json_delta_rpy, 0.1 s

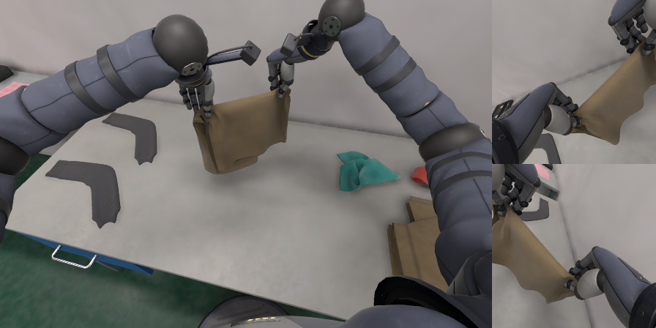R 596 -201 1132, 2 0 -100, 89 46 2, 2, tips 19 32 125, 22 50 126, 4 49 126, -13 47 122, -28 49 109. L 556 -13 1134, 3 0 -100, -100 5 -3, 1, tips 14 -33 124, 21 -50 125, 3 -50 127, -13 -47 122, -27 -49 110. Base. Head -12 52. Camera 124 -16 1458, 60 -13 -79, -21 -98 0

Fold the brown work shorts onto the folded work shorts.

{"right": {"position": {"x": 11.3, "y": 8.1, "z": 0.7}, "rotation": {"roll": 0.0, "pitch": 0.2, "yaw": 1.1}, "grip": 0.00}, "left": {"position": {"x": 7.4, "y": 6.9, "z": 1.0}, "rotation": {"roll": 0.0, "pitch": 0.0, "yaw": 1.1}, "grip": 0.00}}
